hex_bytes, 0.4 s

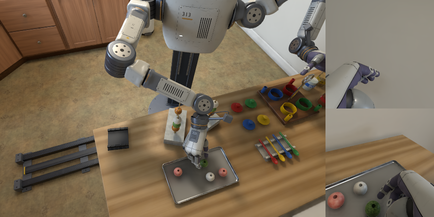R 190 720 282, 37 90 -25, -56 0 -83, 23, tips 15 21 125, 15 74 126, 6 43 74, -10 40 66, -21 38 59. L 585 460 500, -56 6 -83, -73 42 53, 96, tips 15 12 123, 21 -106 124, 4 -106 125, -13 -107 122, -28 -104 102. Base. Camera 755, 4 81 58, 100 -5 0

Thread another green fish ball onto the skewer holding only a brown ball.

8017FE88680B814805DC780183E7F480179D7F6800800800800800800800800800800800800800800800000800800800800800800800800800800800800800800800800800800
